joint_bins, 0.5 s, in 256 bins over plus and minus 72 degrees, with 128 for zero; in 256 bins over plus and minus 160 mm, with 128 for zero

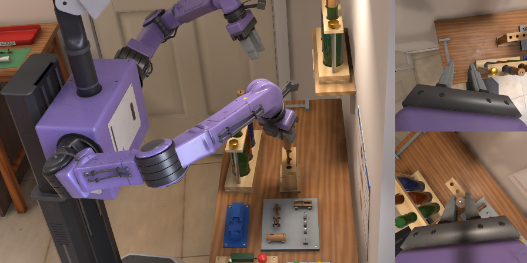R joints 111 16 76 81 95 70 -26, 560 66 193, 18 41 -89, 92 -39 0, 21. L joints -31 82 -118 122 55 117 -25, 426 404 252, 41 -9 -91, -21 -98 0, 34. Torso joints 638. Base. Camera 794 -1325 1288, -26 76 -60, 96 23 -13

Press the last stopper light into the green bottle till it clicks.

129 128 129 127 128 130 127 3 128 128 128 128 128 128 128 92 128 128 128 128
